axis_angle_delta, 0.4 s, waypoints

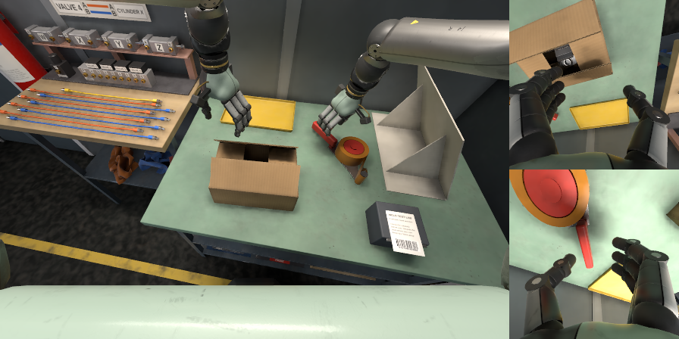R 673 -283 119, 14 8 -99, -46 89 1, 56, tips 0 -38 145, 23 35 147, 0 35 147, -23 35 147. L 555 82 245, -2 -1 -100, 47 88 -2, 92, tips 0 56 145, 23 -54 146, 0 -54 146, -23 -54 147. Base. Head 0 55. Camera 128 -1 623, 57 0 -82, 0 -100 0

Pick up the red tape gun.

right position: 1.1 -1.7 -1.1; rotation: 0.00 -0.52 0.86 1.0; gripper: 5.6; thumb: 0.0 0.0 0.0; index: 0.0 0.1 0.0; middle: 0.0 0.1 0.0; ring: 0.0 0.0 0.0
left position: 0.0 0.0 0.0; gripper: 9.2; thumb: 0.0 0.0 0.0; index: 0.0 0.0 0.1; middle: 0.0 0.0 0.1; ring: 0.0 -0.1 0.0
base: 0.0 0.0 0.0
